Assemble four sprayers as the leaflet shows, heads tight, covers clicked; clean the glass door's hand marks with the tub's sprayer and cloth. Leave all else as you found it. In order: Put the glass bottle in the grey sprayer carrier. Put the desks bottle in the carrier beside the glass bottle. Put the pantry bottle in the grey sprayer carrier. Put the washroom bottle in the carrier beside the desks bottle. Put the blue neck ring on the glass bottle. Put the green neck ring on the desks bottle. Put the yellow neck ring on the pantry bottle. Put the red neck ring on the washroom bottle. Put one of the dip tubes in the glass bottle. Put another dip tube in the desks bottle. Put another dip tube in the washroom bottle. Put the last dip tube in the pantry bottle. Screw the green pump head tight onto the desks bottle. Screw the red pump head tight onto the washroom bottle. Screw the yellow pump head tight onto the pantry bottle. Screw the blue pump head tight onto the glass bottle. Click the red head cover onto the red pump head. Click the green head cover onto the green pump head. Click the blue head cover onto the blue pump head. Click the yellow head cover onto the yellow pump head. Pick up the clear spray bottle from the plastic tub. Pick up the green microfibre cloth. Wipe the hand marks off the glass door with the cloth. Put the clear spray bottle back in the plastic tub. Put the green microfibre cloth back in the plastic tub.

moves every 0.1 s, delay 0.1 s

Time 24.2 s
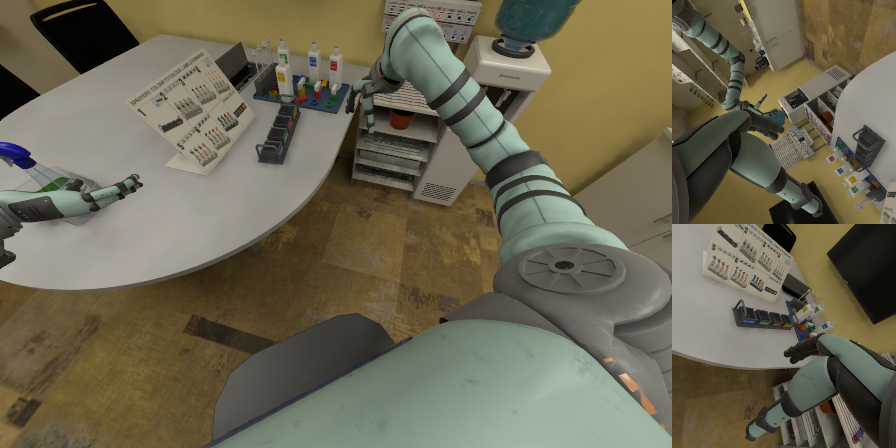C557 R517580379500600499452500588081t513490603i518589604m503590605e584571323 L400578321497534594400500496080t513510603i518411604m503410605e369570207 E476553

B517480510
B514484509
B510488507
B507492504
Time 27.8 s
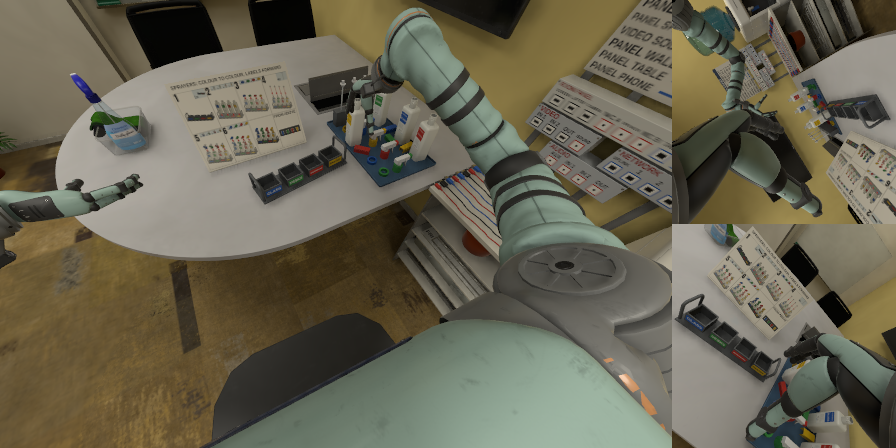C557 R516580379500600500452500588081t513490603i518589604m503590605e582572323 L400578322497534594400500496080t513510603i518411604m503410605e367570210 E476553

B510435544
B510437543
B509440541
B508442540
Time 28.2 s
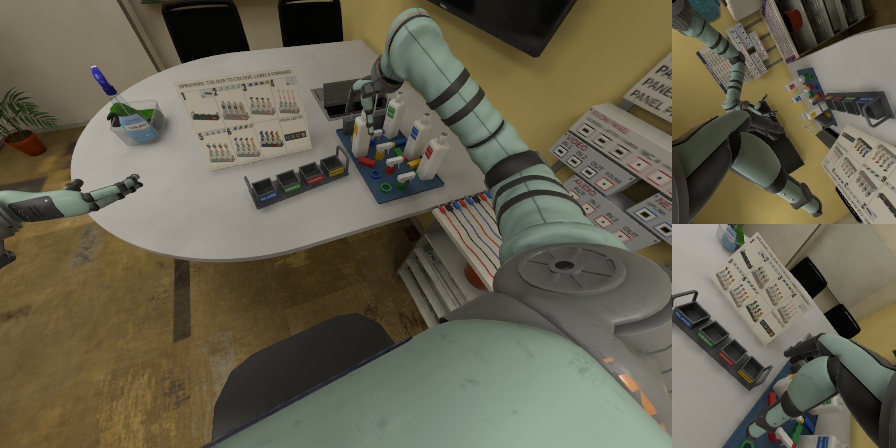C557 R516580379500600500452500588081t513490603i518589604m503590605e582572323 L400578322497534594400500496080t513510603i518411604m503410605e367570210 E476553

B508445537
B508448535
B507452533
B506455531
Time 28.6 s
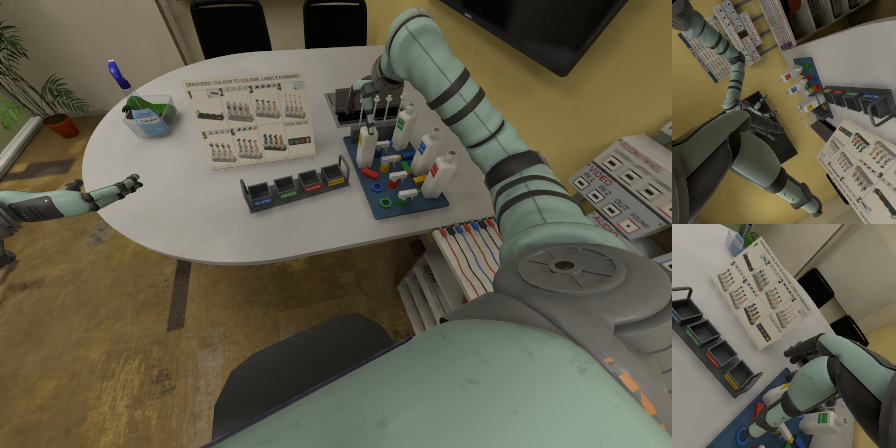C557 R516580379500600500452500588081t513490603i518589604m503590605e582572324 L400578321497534594400500496080t513510603i518411604m503410605e368570209 E476553

B506458528
B505463525
B504467523
B504471520
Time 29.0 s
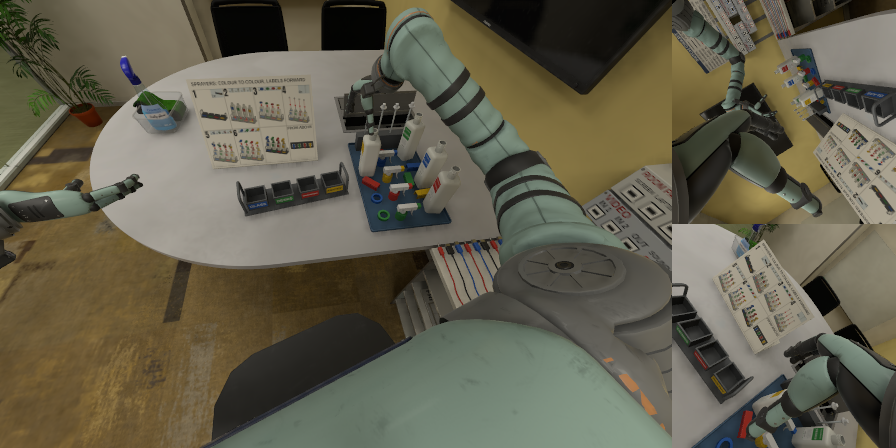C557 R516580379500600500452500588081t513490603i518589604m503590605e583572324 L400578321497534594400500496080t513510603i518411604m503410605e368570209 E476553

B503475517
B502480513
B502485510
B502489508
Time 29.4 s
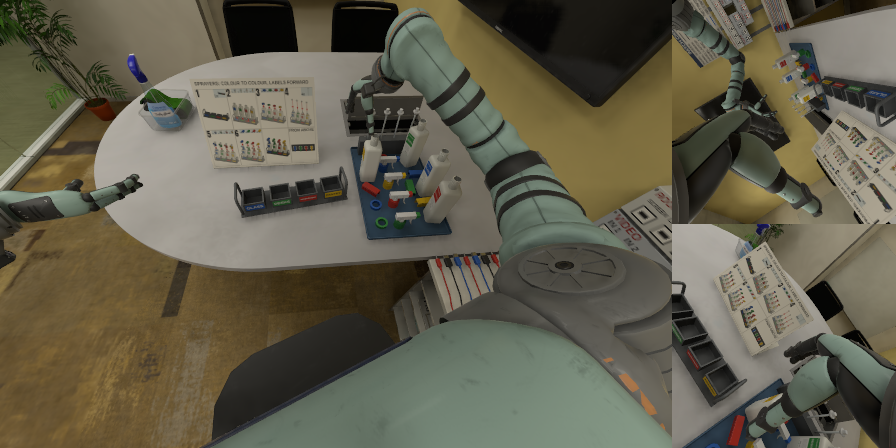C557 R516580379500600500452500588081t513490603i518589604m503590605e583572325 L400578321497534594400500496080t513510603i518411604m503410605e369570209 E476553

B501493505
hold
hold
hold
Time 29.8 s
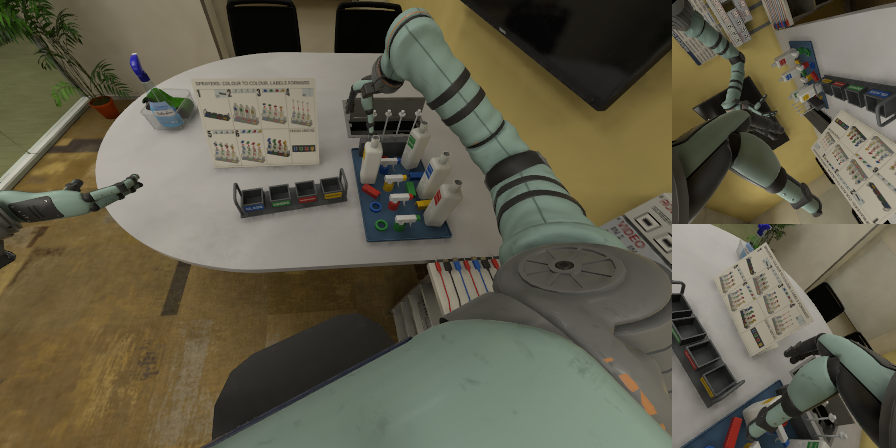C557 R517580379500600500452500588081t513490603i518589604m503590605e584572326 L400578321497534594400500496080t513510603i518411604m503410605e371570209 E476553

hold
hold
hold
B501498500
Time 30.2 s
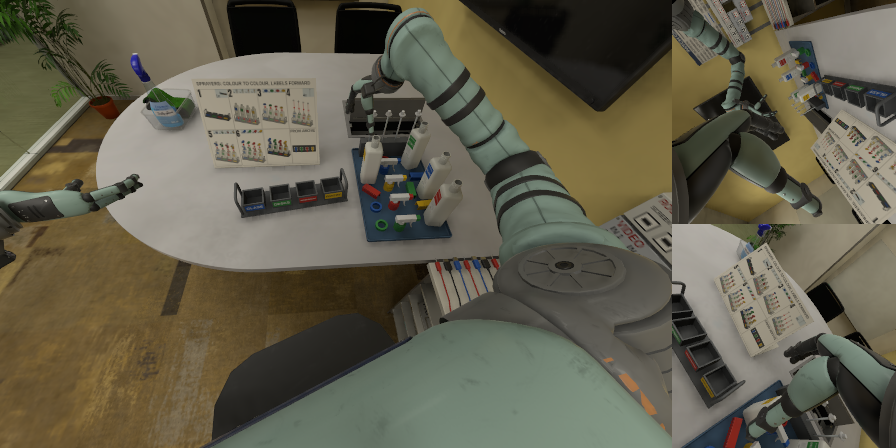C557 R517580379500600500452500588081t513490603i518589604m503590605e584572326 L400578321497534594400500496080t513510603i518411604m503410605e371570209 E476553

B508491502
B518480505
B527470508
B532464510
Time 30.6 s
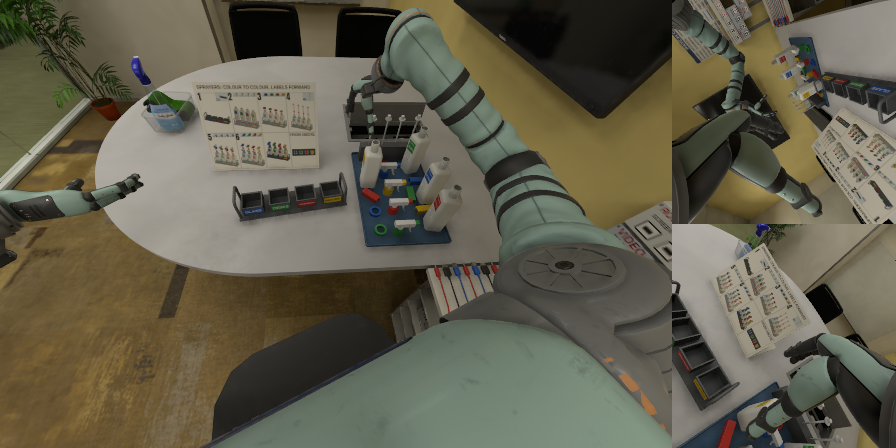C557 R517579380500600501452500588081t513490603i518589604m503590605e585572327 L400578323497533594400501496080t513510603i518411604m503410605e371570211 E476553

B534462510
B531465509
B524473507
B514485504
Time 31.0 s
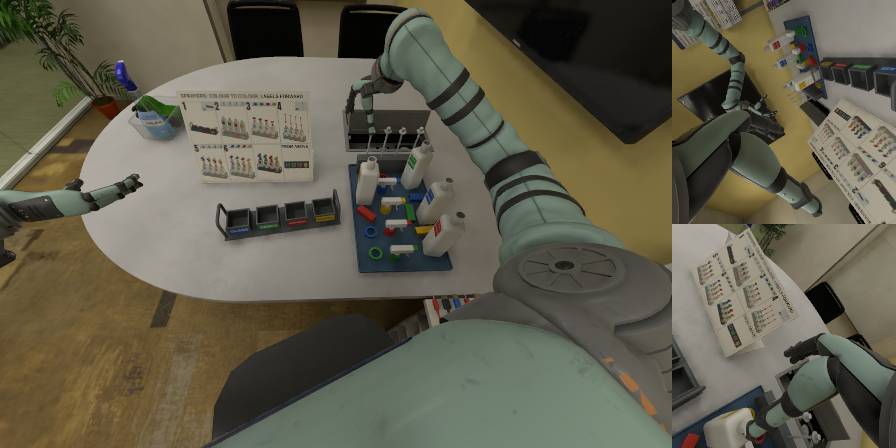C558 R516581378500600499452501588081t513490603i518589604m503590605e582571321 L400578321497535594400500497080t513510603i518411604m503410605e369570205 E476553

hold
hold
hold
hold
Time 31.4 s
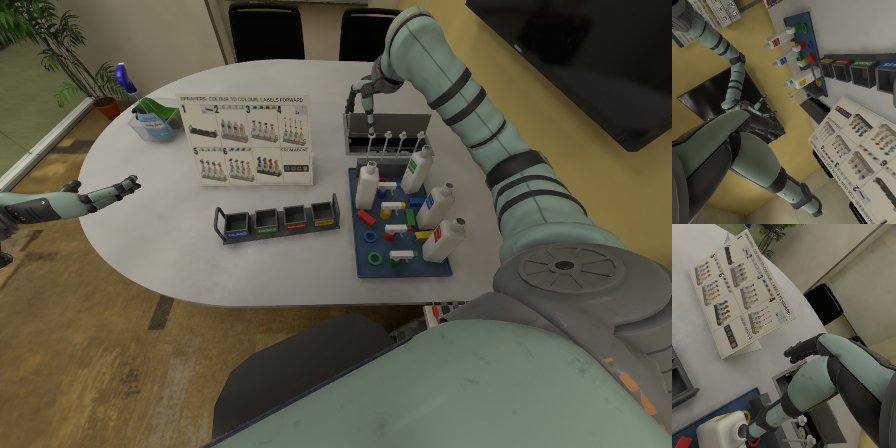C557 R517579379500600500452500587081t513490603i518589604m503590605e585571327 L400578321497534594400500496080t513510603i518411604m503410605e371570209 E476553

hold
hold
hold
hold
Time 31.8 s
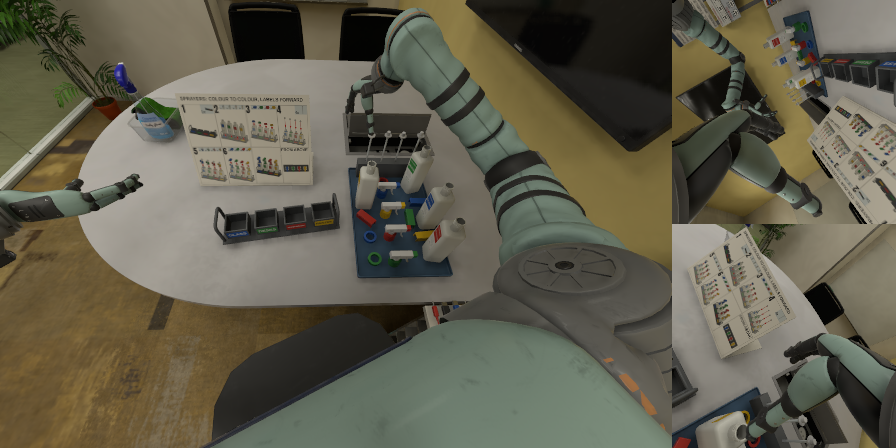C557 R516580379500600499452500588081t513490603i518589604m503590605e584572325 L400578321497534594400500497080t513510603i518411604m503410605e371570208 E476553

hold
hold
hold
Ri501500500
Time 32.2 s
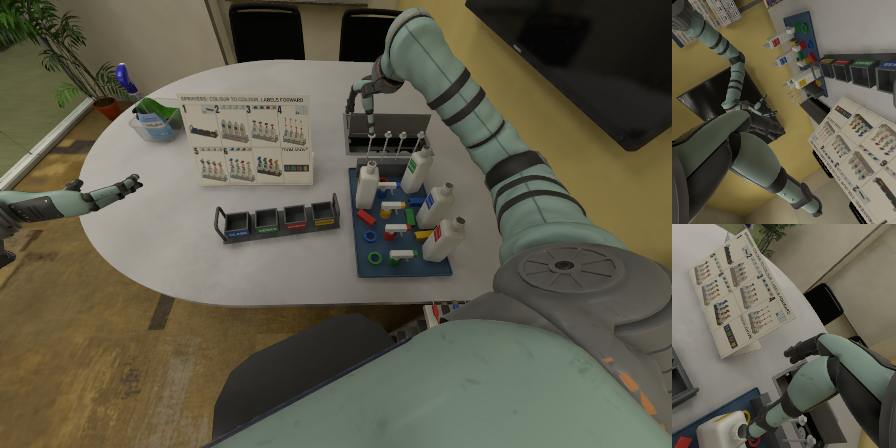C557 R517580379500600500452500588081t513490603i518589604m503590605e584572326 L400578321497534594400500496080t513510603i518411604m503410605e371570209 E476553

Rm501500500
Ri502500500
Rm502500500
hold
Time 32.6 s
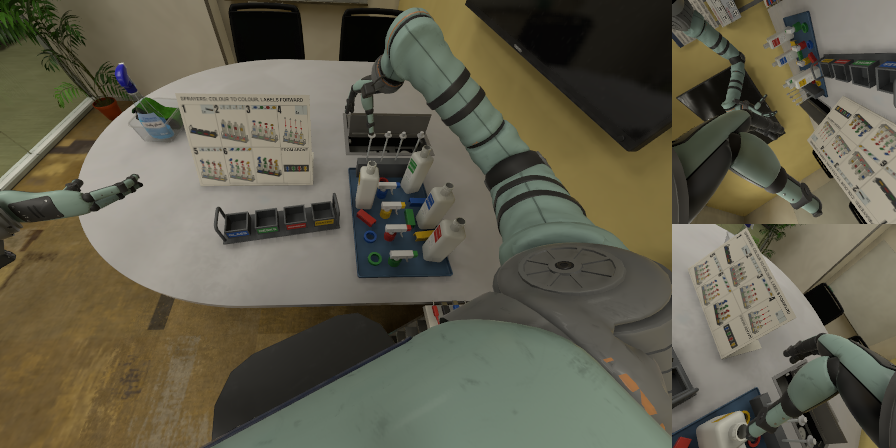C557 R517580379500600500452500588081t513490603i519589604m504590605e584572326 L400578321497534594400500496080t513510603i518411604m503410605e371570209 E476553

hold
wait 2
R509502497500503500500
R519507493500507500500t500502501i500495501m500497500
R533513489500512500500t500508501i500489501m500492500
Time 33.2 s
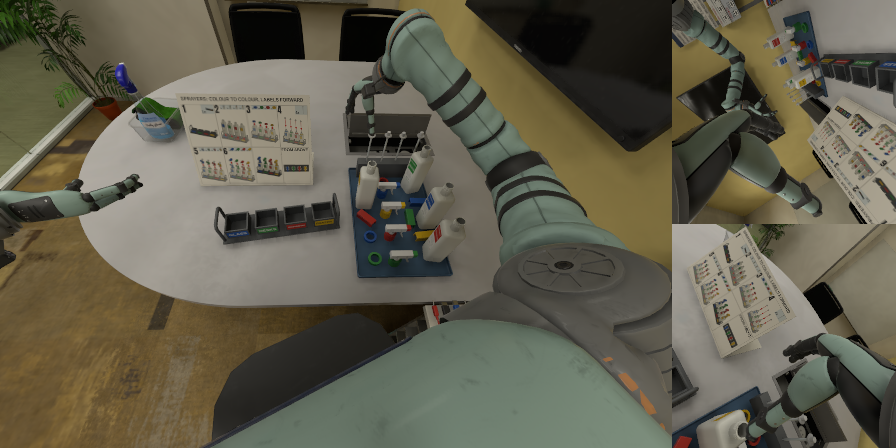C557 R518581379500600500453500588081t513490603i520589604m505590605e586572325 L400578321497534594400500496080t513510603i518411604m503410605e371570209 E476553

R545518486500516500500t500512501i500486501m500488500
R551521485500519500500t500512501i500488500m500488500e537503470
R554523484500521500500i500489500m500488500e536504466
R555524484499521500500t500506499i500489500m500488500e534502463
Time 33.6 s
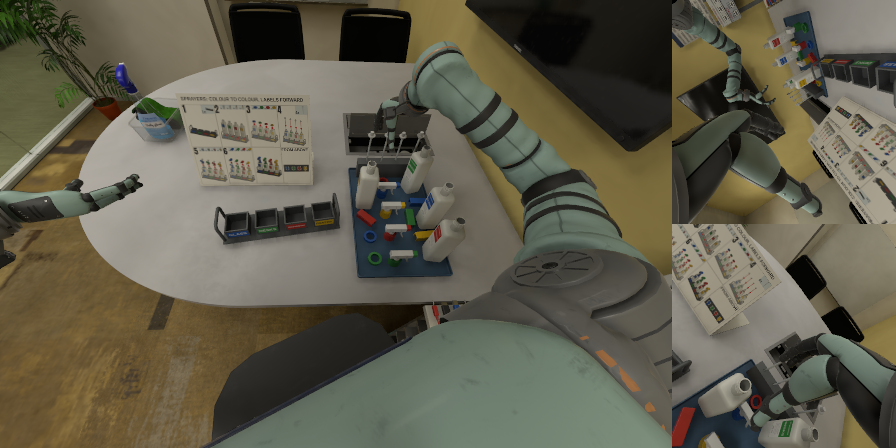C557 R536589374499600500475500597065t513499605i520575606m505579605e601573314 L400578321497534594400500497080t513510603i518411604m503410605e371570209 E476553

R554523484499520499500t500503498i500495500m500489500e530501463
R554523483500521499500t500507499i500495500m500495500e526501462
R554524483500521499500t500502500i500499500m500499500e522504462
R552522485499520499500t500509500i500493499m500496499e517506464
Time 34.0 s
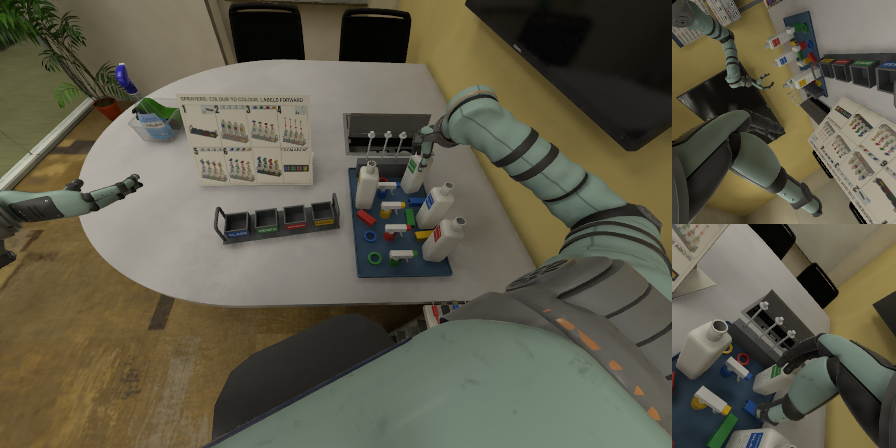C557 R557598368499600500502500600049t513506605i520566606m505567605e615574297 L400578322497534594400500497080t513510603i518411604m503410605e371570209 E476553

R548520486499518499500t500501500i500499500m500498500
R537515489500514499500t500504500m500498500
R523510492500509499500t500507499i500498500m500497500
R511505496500505499500t501520496i499491498m500491497
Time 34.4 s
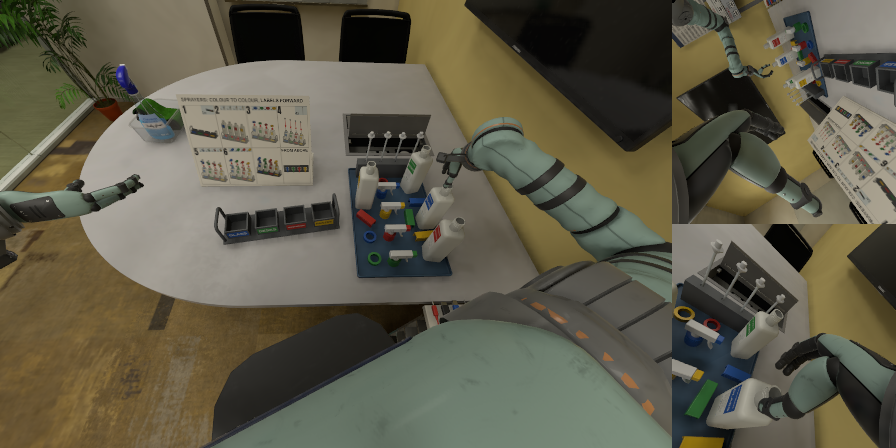C557 R580609361499600500532500595040t513511605i520563605m505564605e621577283 L400578322497534594400500497080t513510603i518411604m503410605e370570210 E476553

Rt500502500i500499500m500499500
R501499499i500504501m500503501
Ri501506501
R500499499
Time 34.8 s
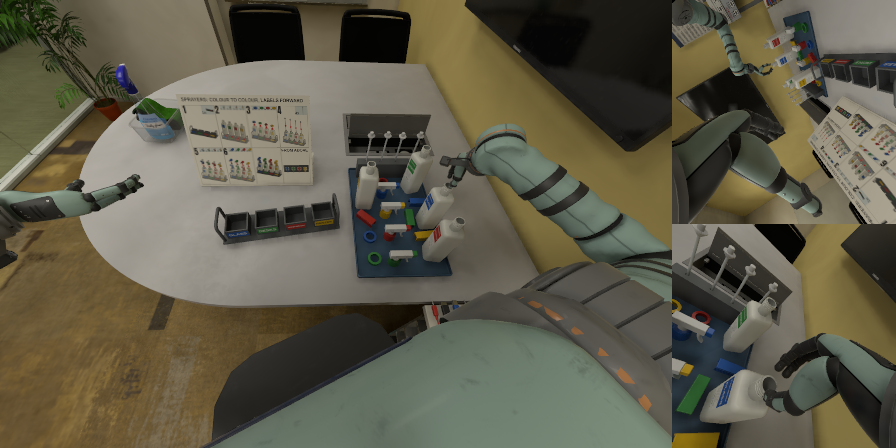C557 R583610360500600500536500593029t513519604i519561605m505561605e621578281 L400578322497534594400500496080t513510603i518411604m503410605e371570209 E476553

R500506499
R500512499
R500515500
R500514500t500504500i500497500m500497500
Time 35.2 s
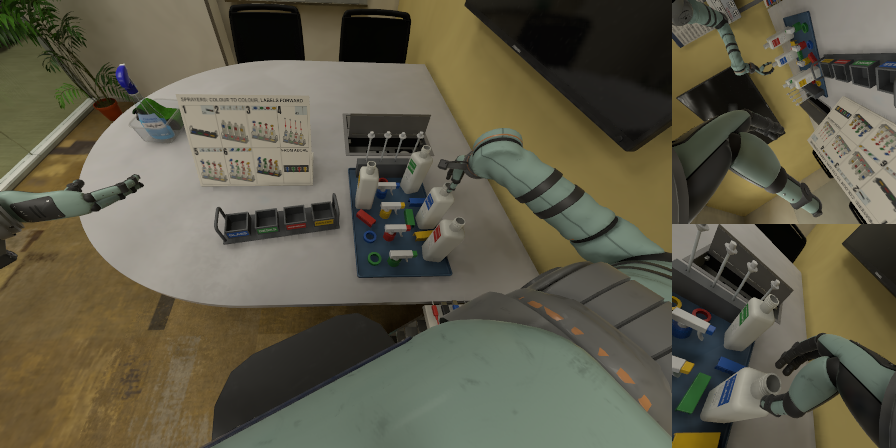C557 R583613360500600500536500593036t513515605i520564605m505564605e621579280 L400578322497534594400500496080t513510603i518411604m503410605e371570210 E476553

R500508499t500506500i500491500m500491500
Ri500489500m500489500
Rt500505500i500494500m500494500
Rt500504500i500496500m500495500
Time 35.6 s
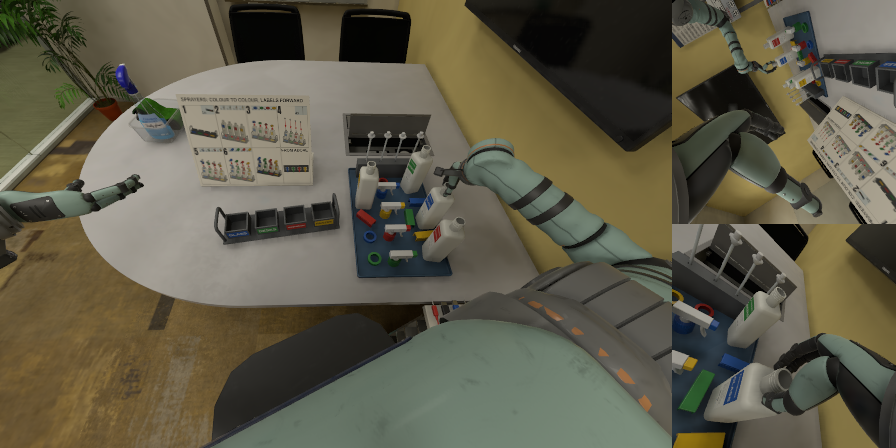C557 R583618361500600500536500593025t513519605i520557606m505557606e620582279 L400578322497534594400500496080t513510603i518411604m503410605e371570209 E476553

Rt500503499m500498499
Rt501510497i499494498m500494497
Rt501517495i498491497m499491496
R500497499t501520494i498490496m499491496
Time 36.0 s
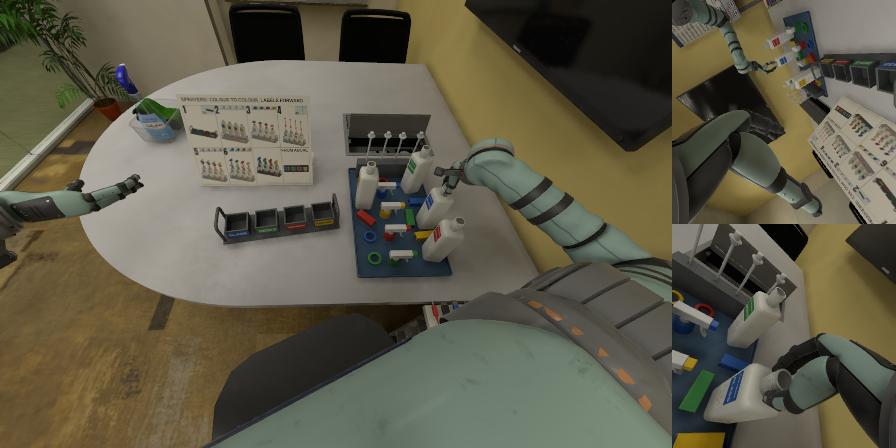C557 R583618361500600500536500593020t513521604i520554606m505554605e620582279 L400578322497534594400500496080t513510603i518411604m503410605e371570209 E476553

R497489499500499500500i498490497m499491497
R493480498500497500500m500491497
R481470498500493500500i499490497
R468462497500488500500
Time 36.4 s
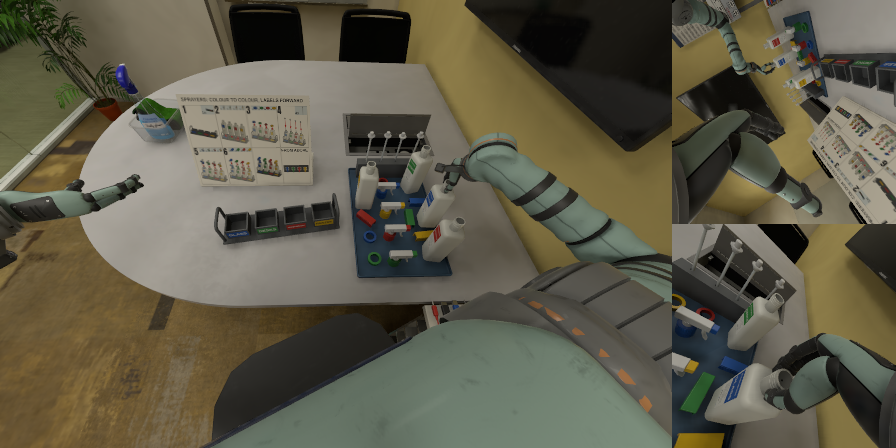C557 R581614360500600500534500594017t513523604i520553605m504553605e620580281 L400578322497534594400500496080t513510603i518411604m503410605e371570209 E476553

R457459496500484500500
R450459496500482500500e492476534
R446464496499481501500e487479537
R444471496499480501500e483483537
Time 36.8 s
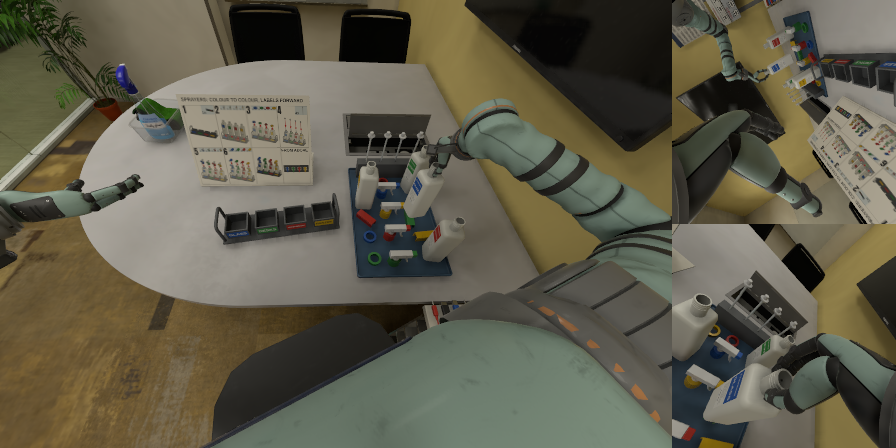C557 R566599360501600501516499599017t513523604i520552605m505553605e619570293 L400578322497534594400500496080t513510603i518411604m503410605e371570210 E476553

R441481495500480501500e475495538
R437491494500480501500e467509539
R435498495500480501500e459518539
R434501495500480501500e453522536
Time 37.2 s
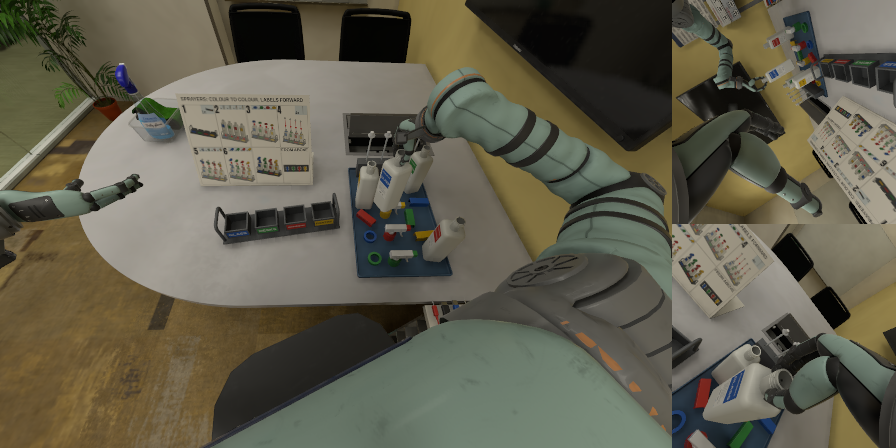C557 R541589358501600500486500599017t513523604i520552605m505553605e608566310 L400578322497534594400500496080t513510603i518411604m503410605e371570209 E476553

R433502495500480501500e449522531
R433502495500480501500e447520526
R434502494500480501500e445518522
R434503494500480502500e444516517
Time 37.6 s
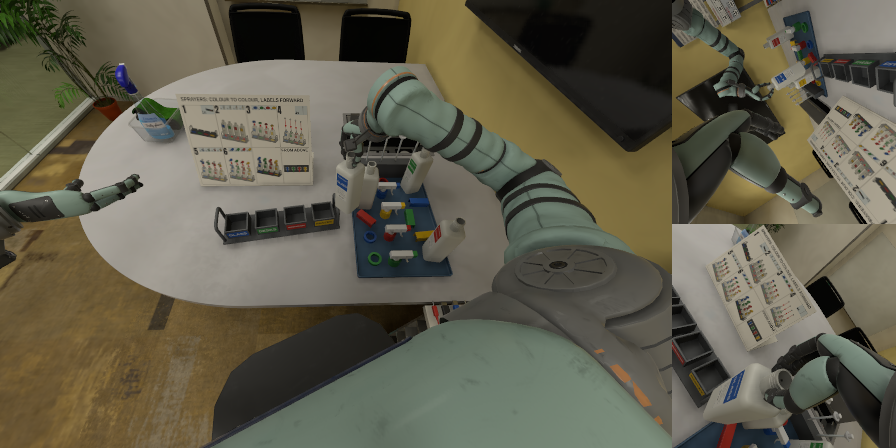C557 R512590356501600500458500591017t513523604i520552605m505553605e586575324 L400578322497534594400500496080t513510603i518411604m503410605e371570209 E476553

R434503494500480502500e443514512
R434502494500481501500e442510508
R434502494500481501500
R434503494501480501500
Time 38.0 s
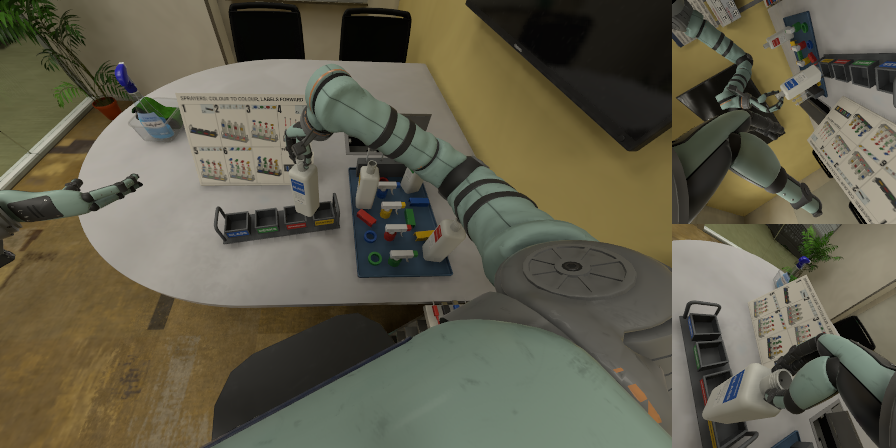C557 R479592354501600499430501572017t513523604i520552605m505553605e561579330 L400578321497534594400500496080t513510603i518411604m503410605e371570209 E476553

R434503494501480502500
R434503494501480502500
R436503495501481501500
R440505495501482501500
